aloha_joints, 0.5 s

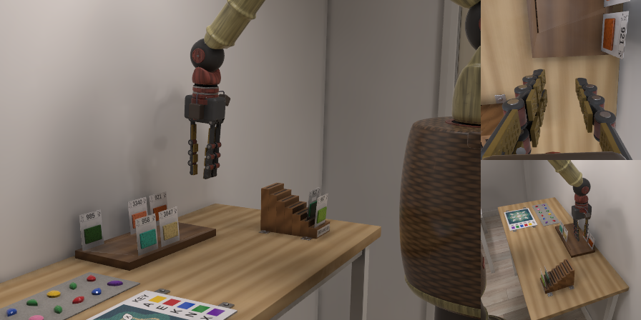R joints -6 41 26 73 -1 37 -89, 716 67 964, 6 0 -100, 99 9 6, 36. Torso joints 382. Camera -361 1386 1268, 58 -80 -16, -81 -59 1
[-0.099, 0.709, 0.455, 1.273, -0.015, 0.642, -1.550, 0.27, 0.382]

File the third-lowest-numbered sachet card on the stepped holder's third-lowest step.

[-0.160, 0.941, 0.350, 1.012, -0.014, 0.749, -1.481, 0.27, 0.382]
